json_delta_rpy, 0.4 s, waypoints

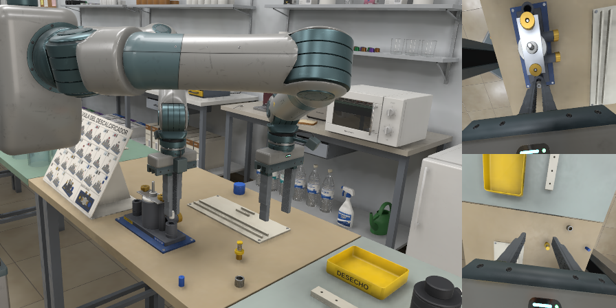R 497 -378 150, 0 0 -100, -100 0 0, 70. L 361 -125 99, 0 0 -100, 100 0 0, 13. Base. Camera -276 -1027 590, 66 70 -28, 74 -67 5

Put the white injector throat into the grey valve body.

{"right": {"position": {"x": 0.0, "y": 0.2, "z": 0.3}, "rotation": {"roll": -0.3, "pitch": 0.0, "yaw": -0.3}}, "left": {"position": {"x": 1.2, "y": 1.3, "z": -14.8}, "rotation": {"roll": 0.0, "pitch": -0.4, "yaw": -0.2}, "grip": 0.06}, "base": {"forward": -0.4, "left": 0.2, "turn_left": 0.0}}
